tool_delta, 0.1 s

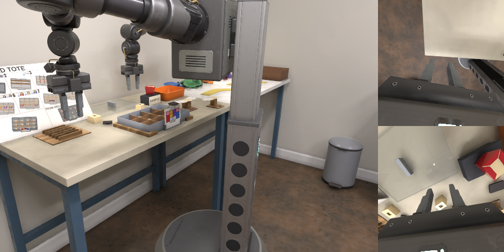R -299 312 1506, 0 100 0, 76 -1 65, 40. L -349 253 817, 0 100 0, 70 0 72, 32. Base. Camera 425, 0 33 94, 100 -1 0

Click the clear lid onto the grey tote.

R528453509501501487500 L500500500500500500500 B500500500
